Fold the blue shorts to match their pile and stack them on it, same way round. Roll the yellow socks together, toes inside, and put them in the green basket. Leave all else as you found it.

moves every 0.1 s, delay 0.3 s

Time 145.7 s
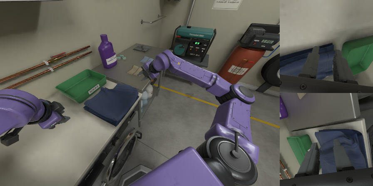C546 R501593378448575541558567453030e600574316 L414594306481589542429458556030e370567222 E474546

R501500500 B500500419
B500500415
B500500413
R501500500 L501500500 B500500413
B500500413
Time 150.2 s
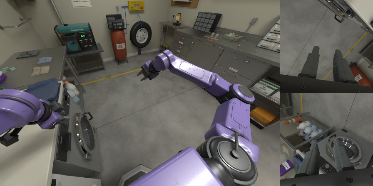C546 R500593378448574541558567454030e599574317 L413594306480588542429457556030e369567223 E474546

B500500520
B500500528
R499499499 B500500536
R498500499500499500500 L499500499 B500500542
B500500549
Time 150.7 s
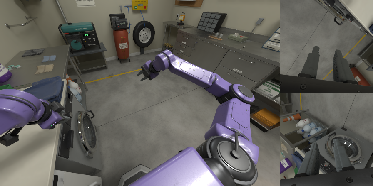C546 R500593378448575541558567453030e600574316 L413594306480589542429458556030e370567222 E474546

B500500556
B500500562
B500500568
R499499500 L499500499 B500500573
B500500578
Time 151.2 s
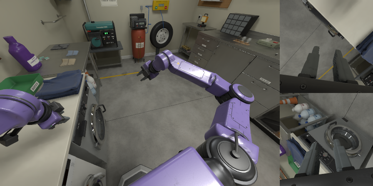C546 R500593378447575541559567454030e599574316 L413594305480589542429458556030e370567222 E474546

B500500581
L500500499 B500500584
B500500586
B500500589
B500500590
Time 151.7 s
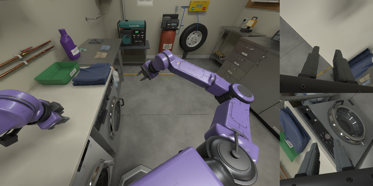C546 R500593378447575541559567454030e602574314 L413594305481589542429458556030e370567225 E474546

B500500590
B500500590
L500499499500499500500 B500500589
B500500587
B500500584
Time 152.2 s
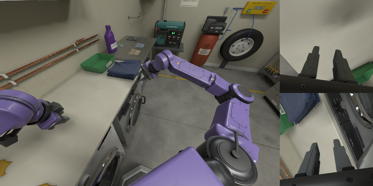C546 R500593378447575541559567454030e599574316 L413594305481589542429458556030e370567221 E474546

B500500581
B500500577
B500500573
L501500501 B500500568
B500500562
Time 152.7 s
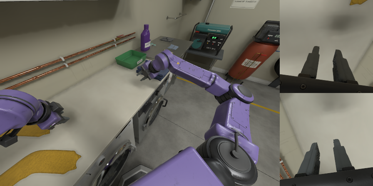C546 R500593378447575541559567454030e599574317 L413594305480589542428458556030e370567222 E474546

B500500555
R501500500 B500500549
B500500542
R501500500 L501500500500501500500 B500500535
R501500500 B500500527
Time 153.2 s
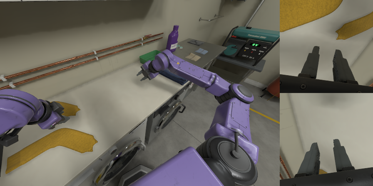C546 R500593378447575541559567454030e599574317 L413594305480589542428458556030e370567222 E474546

B500500519
R502500500 B500500511
L501500501
hold
hold
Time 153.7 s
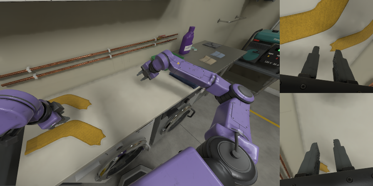C546 R500593378447575541559567454030e600574316 L413594305481589542429458556030e370567222 E474546

hold
hold
E505499
E526496
E559491
E593486
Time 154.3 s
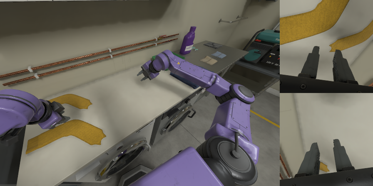C546 R501593378447575541558567454030e600574316 L414594306481589542429458556030e370567222 E474546

E614483
E616482
E598485
E564490
hold
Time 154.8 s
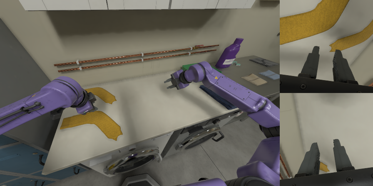C543 R553594367465575557538567436030e624575274 L446595330497589546454458578030e375568268 E495543

hold
hold
hold
hold
hold
